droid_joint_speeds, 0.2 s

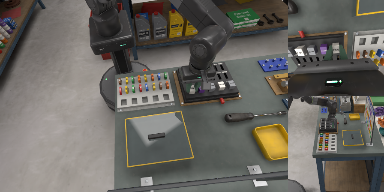R joints -34 56 59 0 65 41, 622 298 58, 0 0 -100, -12 -99 0, 21. Torso joints 471. Base. Camera 926 81 588, -52 3 -86, 21 97 -9

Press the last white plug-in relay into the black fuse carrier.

[0.00, 0.00, 0.00, 0.00, 0.00, 0.00, 0.68, 0.000, 0.000, 0.000, 0.00]
